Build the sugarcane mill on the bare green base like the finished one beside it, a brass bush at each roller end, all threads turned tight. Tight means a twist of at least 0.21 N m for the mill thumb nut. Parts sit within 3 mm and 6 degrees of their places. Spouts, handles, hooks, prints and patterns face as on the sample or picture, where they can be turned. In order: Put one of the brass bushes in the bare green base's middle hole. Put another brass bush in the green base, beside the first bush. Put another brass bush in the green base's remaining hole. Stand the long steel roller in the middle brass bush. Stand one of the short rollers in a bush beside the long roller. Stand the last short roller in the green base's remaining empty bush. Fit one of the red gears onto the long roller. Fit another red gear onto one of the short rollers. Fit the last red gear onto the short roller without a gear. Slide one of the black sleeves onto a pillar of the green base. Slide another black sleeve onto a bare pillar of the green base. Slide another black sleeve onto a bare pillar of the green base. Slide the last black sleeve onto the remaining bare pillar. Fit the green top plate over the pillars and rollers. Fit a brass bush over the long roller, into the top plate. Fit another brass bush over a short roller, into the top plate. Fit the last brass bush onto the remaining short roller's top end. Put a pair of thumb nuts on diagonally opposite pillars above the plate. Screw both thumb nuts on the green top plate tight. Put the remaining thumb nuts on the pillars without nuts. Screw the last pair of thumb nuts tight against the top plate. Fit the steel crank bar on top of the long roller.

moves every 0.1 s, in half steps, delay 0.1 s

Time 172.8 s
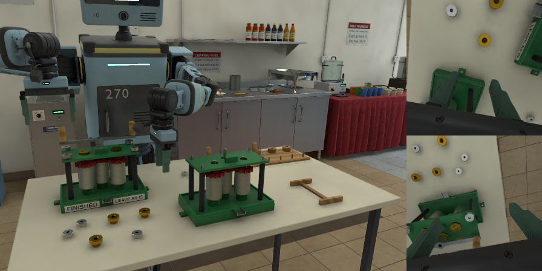C515 R390554483500600500409500459110e320507514 L464594489493600497456500590052e500542561

L441582490488498520500
L457586491490498518500
L471582494493500515500
L484572497494500511500
L492556498
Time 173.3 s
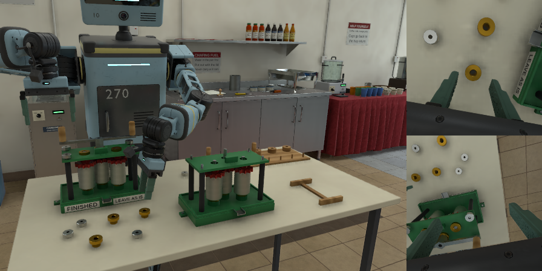C515 R390554483500600500409500459110e320507514 L453616487477597489455500589052e496555564

L498540500497500504500
L500522500
L500510500
hold
hold
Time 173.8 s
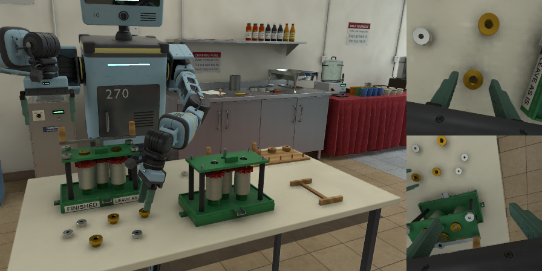C515 R390554483500600500409500459110e320507514 L452622487476596488455500589052e494558565

hold
L500510500
L502522500
L500524500
L500516498
L500508500
